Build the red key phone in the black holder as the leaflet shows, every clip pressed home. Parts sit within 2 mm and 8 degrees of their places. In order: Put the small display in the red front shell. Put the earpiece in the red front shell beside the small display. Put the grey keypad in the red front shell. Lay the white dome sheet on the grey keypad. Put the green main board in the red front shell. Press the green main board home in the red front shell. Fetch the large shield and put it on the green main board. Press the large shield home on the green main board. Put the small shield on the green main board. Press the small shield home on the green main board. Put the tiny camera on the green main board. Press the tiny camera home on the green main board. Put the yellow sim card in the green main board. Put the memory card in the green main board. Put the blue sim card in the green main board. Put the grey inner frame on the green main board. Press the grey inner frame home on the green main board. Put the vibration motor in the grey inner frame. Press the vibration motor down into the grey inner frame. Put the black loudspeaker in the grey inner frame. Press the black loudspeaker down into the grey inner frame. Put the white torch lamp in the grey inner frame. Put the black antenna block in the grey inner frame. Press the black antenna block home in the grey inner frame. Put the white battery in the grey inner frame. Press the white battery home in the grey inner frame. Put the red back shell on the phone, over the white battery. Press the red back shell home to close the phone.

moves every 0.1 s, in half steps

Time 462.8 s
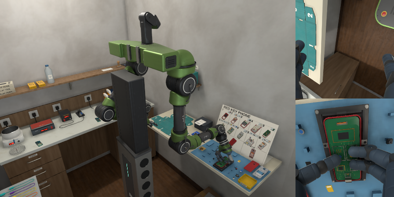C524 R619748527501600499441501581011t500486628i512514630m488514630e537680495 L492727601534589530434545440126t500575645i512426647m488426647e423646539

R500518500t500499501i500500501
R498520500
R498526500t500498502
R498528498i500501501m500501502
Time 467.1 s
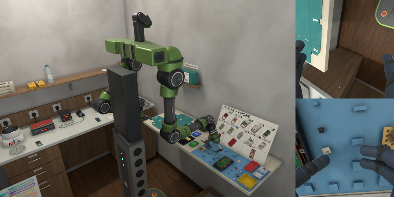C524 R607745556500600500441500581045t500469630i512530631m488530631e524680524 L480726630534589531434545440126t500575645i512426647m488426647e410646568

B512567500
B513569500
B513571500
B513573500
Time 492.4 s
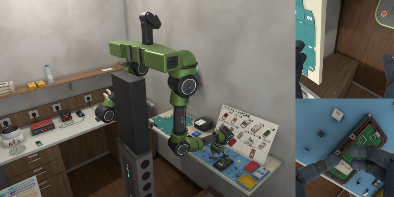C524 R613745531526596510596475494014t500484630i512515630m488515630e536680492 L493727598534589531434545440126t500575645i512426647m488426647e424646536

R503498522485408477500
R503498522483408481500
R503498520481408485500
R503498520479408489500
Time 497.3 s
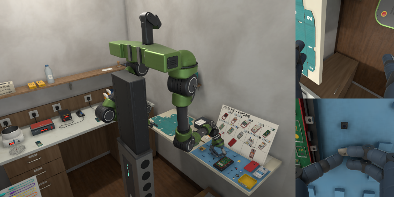C524 R614751548504600497430505571004t500488630i512512632m488508631e545680498 L493727598533589531434545440126t500575645i512426647m488426647e424646536

Rt500502498i500498498m500500499
Rt500505498i500496499m500500499
hold
hold
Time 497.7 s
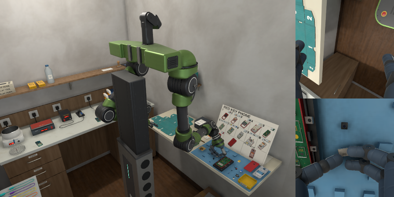C524 R614752548504600497430505571003t500489630i512512631m488507630e545680498 L493727598533589531434545440126t500575645i512426647m488426647e424646536

Rt500504498
R498496500
R500492500
R500486500
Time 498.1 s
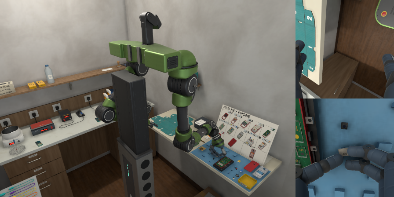C524 R614751548504600497430505571003t500489630i512512632m488507630e545680498 L493727598533589531434545440126t500575645i512426647m488426647e424646536

R500486500
hold
hold
hold
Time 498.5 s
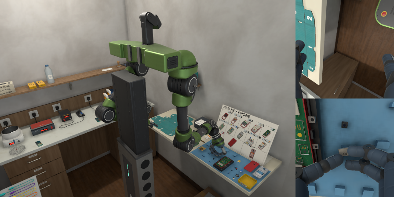C524 R614750548504600497430505571003t500489630i512512632m488507630e544680498 L493727598533589531434545440126t500575645i512426647m488426647e424646536

hold
R507492490498504500500
R515484477498510500500
R528480458498520500500t500503499i500494497
R540480440500528500500
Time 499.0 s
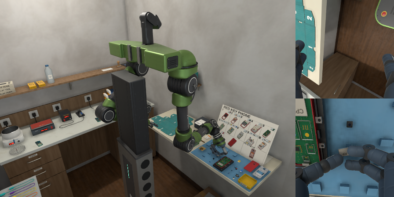C524 R616748545504600496433505574003t500489630i512512632m488507630e545680498 L493727598533589531434545440126t500575645i512426647m488426647e424646536

R548484431500534500500
R550488429500534500500
R544492436498530498500
R535498448498524498500
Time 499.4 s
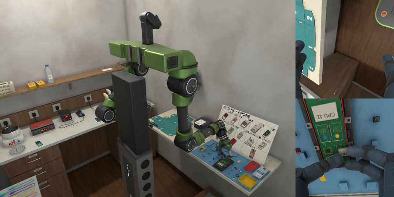C524 R623746536503600496445505583003t500489630i512512632m488507630e546680499 L493727598533589531434545440126t500575645i512426647m488426647e424646536

R524502463498518498500
R515506477498512500500
R509504486
hold
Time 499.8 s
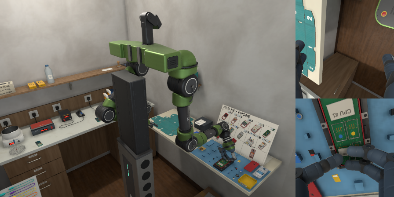C524 R627747530503600495453506588003t500489630i512512632m488507630e548680499 L493727598533589531434545440126t500575645i512426647m488426647e424646536

hold
hold
hold
R498502502500498498500
R498502502500494498500
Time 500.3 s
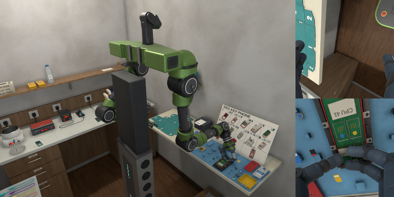C524 R627747530503600494454506588003t500489630i512512632m488507630e548680499 L493727598533589531434545440126t500575645i512426647m488426647e424646536

R498504502
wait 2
Rt500502499i500496498
Rt500501499i500499499
Rt500499500i500501500m500501500
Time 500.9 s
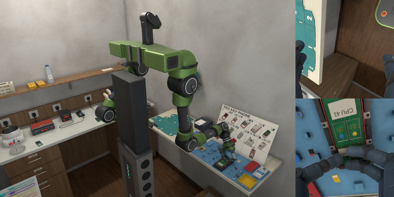C524 R627747530503600494452507587003t500489630i512512632m488507630e548680499 L493727598533589531434545440126t500575645i512426647m488426647e424646536

Rt500498500i500502500m500503500
Rt500496500i500504500m500504500
Rt500496500i500503500m500506501
Rt500497499i500501499
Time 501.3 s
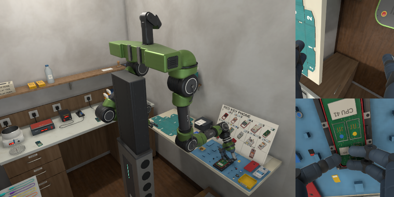C524 R627747530503600494452507587010t500486630i512515632m488510630e548680499 L493727598533589531434545440126t500575645i512426647m488426647e424646536

Rm500504500
Rm500502500
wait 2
R500496500
R498492502502500502500m500501500
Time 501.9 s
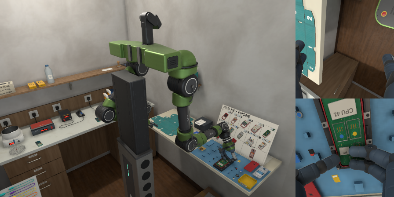C524 R627747530503600494452507587013t500484629i512514631m488514630e548680499 L493727598533589531434545440126t500575645i512426647m488426647e424646536

R492490506512500507500
R483492509519500511500
R481498511523500511500
R483504509519500511500
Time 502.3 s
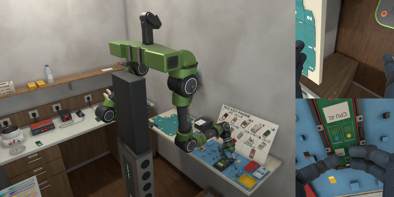C524 R625746532499600503452496587013t500484629i512514631m488514630e546680498 L493727598533589531434545440126t500575645i512426647m488426647e424646536

R488508507514500507500
R492512504
R496514502
R498514500
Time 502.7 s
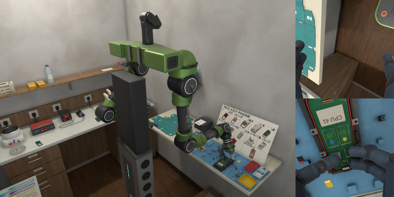C524 R624748533496600507452492587013t500484629i512514631m488514630e546680497 L493727598533589531434545440126t500575645i512426647m488426647e424646536

R500514500
R498514500
R498514500
Rt500498503
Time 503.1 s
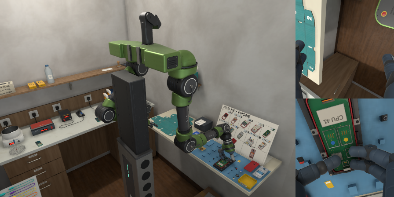C524 R624748532497600507452492587011t500486627i512514631m488514630e546680497 L493727598534589531434545440126t500575645i512426647m488426647e424646536

R498512502t500497504
hold
Rt500496505
Rt500495505
hold
R496512502t500494506
R494512500
R496512502t500494506
R496514504t500494506
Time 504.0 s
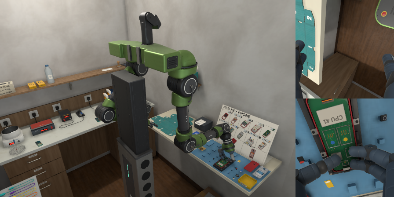C524 R624748532497600507452492587012t500485629i512514631m488514630e546680497 L493727598534589531434545440126t500575645i512426647m488426647e424646536

R498514504t500493506
R502516502
R502516500
R502516498
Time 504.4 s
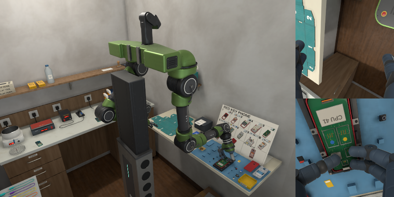C524 R624748533497600507452492587012t500485629i512514631m488514630e546680497 L492727598534589531434545440126t500575645i512426647m488426647e424646536

R500518498t500493505
R498520500t500492505
R498522502
R498522502t500491506
R498522502
hold
Rt500490507
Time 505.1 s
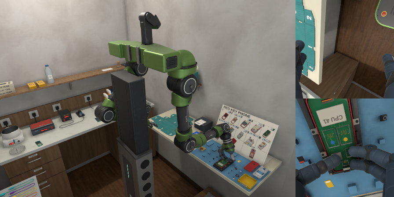C524 R624748533497600507452493587012t500485628i512514631m488514630e546680497 L492727598534589531434546440126t500575645i512426647m488426647e424646536

hold
hold
R496522500t500489507
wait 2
R496522502t500489508
R500522502
Rt500489508
R502524498
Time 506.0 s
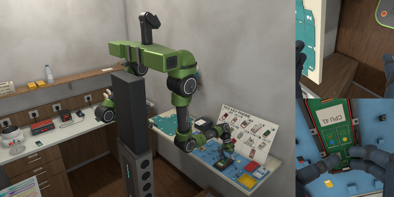C524 R624748533497600507452493587013t500484629i512514631m488514630e546680498 L492727598534589531434546440126t500575645i512426647m488426647e424646536

hold
R500526498t500488508
R498530500
R498532500
R498534502
Rt500487509
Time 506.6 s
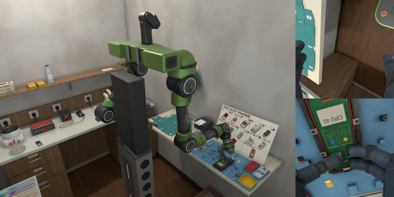C524 R624748532498600507452493587012t500485628i512514631m488514630e546680498 L492727598534589531434546440126t500575645i512426647m488426647e424646536

R498534502t500486509
hold
Rt500485510
hold
Rt500484510
R498532500
R498522500
R498510500
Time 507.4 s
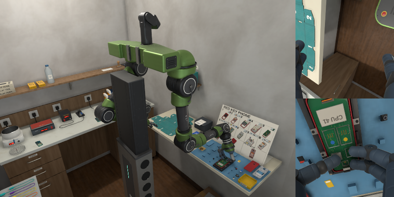C524 R624748533498600506452493587012t500485628i512514631m488514630e547680498 L492727598534589531434546440126t500575645i512426647m488426647e424646536

R498500500
R498494500t500481508i500504499m500504500
R500486494498500500500t500480506i500506499m500506500
R505480490492500498500t500482504i500505500m500505500
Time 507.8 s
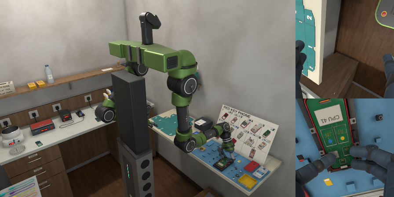C524 R624747533497600507452493587021t500478634i512516630m488516630e546680497 L493727598534589531434545440126t500575645i512426647m488426647e424646536

R507480484486500493500t500489501
R509482482481500489500t500502497
R507492484483500489500t500512494
R505502488486500491500t500513494
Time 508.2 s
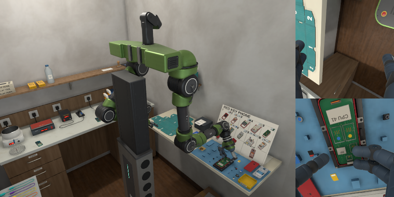C524 R625744530501600499452502587033t500469633i512520631m488520630e546680497 L493726598533589531434545440126t500575645i512426647m488426647e424646536

R502506494492500496500t500509496
hold
hold
Rt500501500
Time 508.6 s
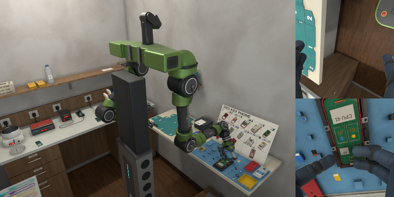C524 R626745530503600495452506587025t500478630i512520631m488520630e546680498 L493726598533589531434545440126t500575645i512426647m488426647e424646536

hold
hold
R488500507500500498500
R473498516502500496500t500504500i500496500m500496500
R452496531504502492500t500505500i500495500m500495500
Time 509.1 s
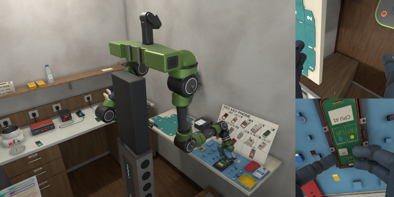C524 R624745530504600495452506587023t500479630i512519631m488519630e545680497 L493726598533589531434545440126t500575645i512426647m488426647e424646536

R438494540507504490500t500505500i500495500
R429494548507504488500t500505500i500495500m500495500
R427496548507504488500t500505500i500495500m500495500
R437498542507502490500t500502499i500499500m500499500
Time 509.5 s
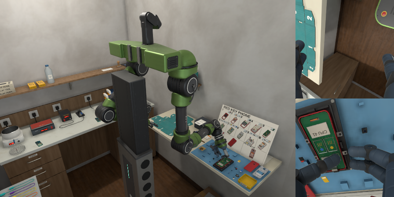C524 R615744537509600498454506588011t500485630i512513631m488513630e540680494 L493726598533589531434545440126t500575645i512426647m488426647e424646536

R450502531504502492500t500503498i500498499m500498499
R467506522t500501500i500499500m500499500
R477510515502502496500t500503499i500498499m500498499
hold
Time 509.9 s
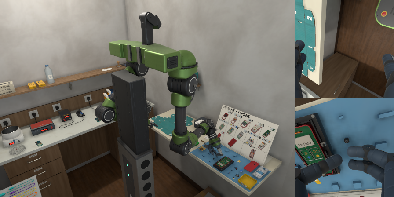C524 R608744541513599500455506589007t500488629i512511630m488512630e538680491 L493727598533589531434545440126t500575645i512426647m488426647e424646536

Rt500499501i500500501m500501501
Rt500499501i500500501m500500501
hold
hold
R496504498
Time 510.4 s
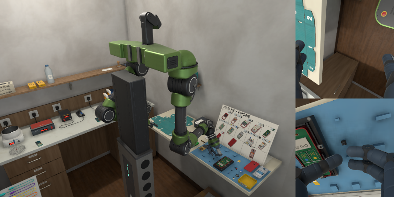C524 R608745542514599500455506589006t500488629i512511631m488512631e538680491 L493727598533589531434545440126t500575645i512426647m488426647e424646536

R492508496
R490514495
R492518498
R496518500
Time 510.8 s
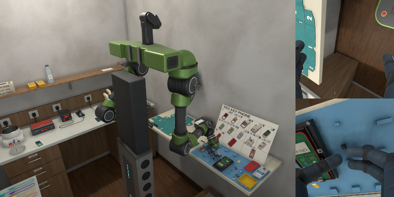C524 R606747541514599500455506589006t500488629i512511631m488511631e538680490 L493727598533589531434545440126t500575645i512426647m488426647e424646536

R498518500
R500514500
R500510500
R500506500
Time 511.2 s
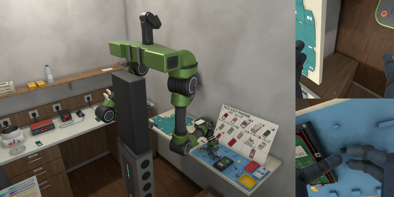C524 R606749541514599500455506589006t500488629i512511631m488511631e538680490 L493727598533589531434545440126t500575645i512426647m488426647e424646536

hold
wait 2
R500502500502498502500
R500504498502496502500
R500506498
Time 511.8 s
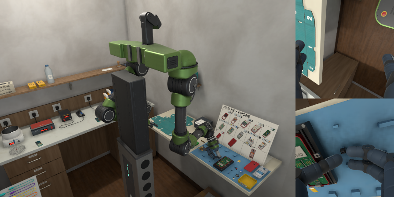C524 R606750541513599501454505589006t500488629i512511631m488511631e538680490 L493727598533589531434545440126t500575645i512426647m488426647e424646536

R500508498
R500506500
hold
hold
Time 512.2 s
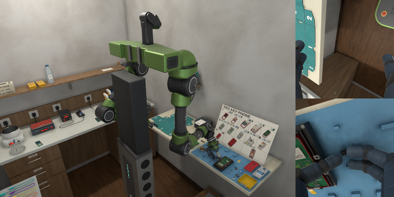C524 R606751541513599502453505588006t500488629i512511631m488511631e538680490 L493727598533589531434545440126t500575645i512426647m488426647e424646536

hold
Rt500505500i500495500m500495500
hold
Ri500495500m500495500
Rt500501500i500499500m500499500
